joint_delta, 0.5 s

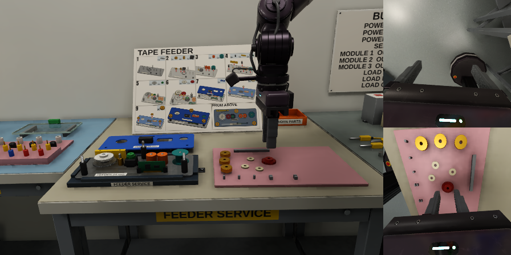R joints 44 75 -93 117 -48 -30 80, 264 -305 66, 0 0 -100, 64 -77 0, 30. L joints 74 58 -94 84 -71 -7 115, 485 354 159, 0 0 -100, 0 -100 0, 110. Torso joints 945. Base. Camera -14 278 307, 63 -71 -31, -76 -65 -4

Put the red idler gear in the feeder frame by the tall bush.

R481488490472538499474500 L500501500502500499501500 B500500500
